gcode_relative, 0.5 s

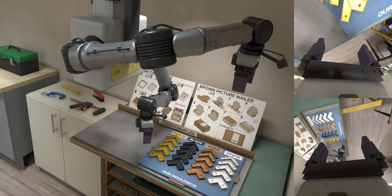R 584 -35 589, 0 0 -100, 0 -100 0, 94. L 165 70 158, 0 0 -100, 71 -70 0, 94. Base. Camera 732 -906 902, -46 78 -43, 84 53 7

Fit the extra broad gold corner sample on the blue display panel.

M2
